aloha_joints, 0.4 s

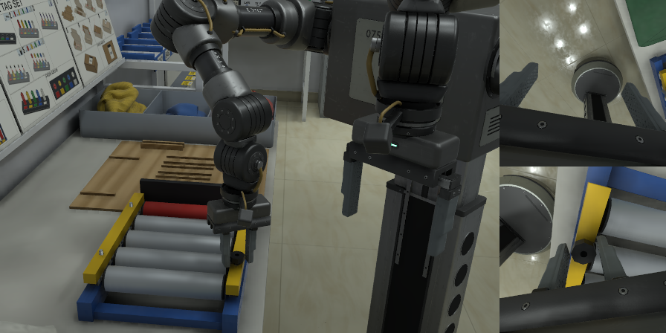R joints 100 6 -127 105 -53 1 -62, 463 -89 100, 0 0 -100, 93 -37 0, 37. L joints 129 27 -129 90 -72 34 147, 564 288 372, 0 0 -100, 0 -100 0, 110. Torso joints 795. Base. Camera 1097 598 691, -64 -66 -39, -73 68 3
[2.260, 0.473, -2.245, 1.574, -1.254, 0.600, 2.560, 1.00, 1.743, 0.106, -2.221, 1.828, -0.921, 0.018, -1.091, 0.33, 0.795, 0.000, 0.000, 0.000]

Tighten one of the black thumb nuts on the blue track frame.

[2.262, 0.474, -2.245, 1.574, -1.255, 0.602, 2.559, 1.00, 1.761, 0.096, -2.249, 1.834, -0.891, 0.026, -1.970, 0.33, 0.794, 0.000, 0.000, 0.000]
